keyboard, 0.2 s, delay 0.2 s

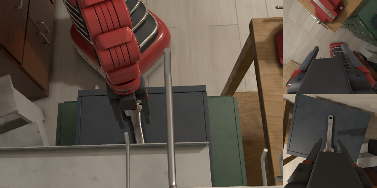R -71 776 203, 6 94 -34, -99 0 -17, 52. L 337 719 647, 0 100 0, -70 0 -72, 80. Camera 844, -7 94 33, 100 7 0

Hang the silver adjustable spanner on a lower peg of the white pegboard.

R> f8 w2
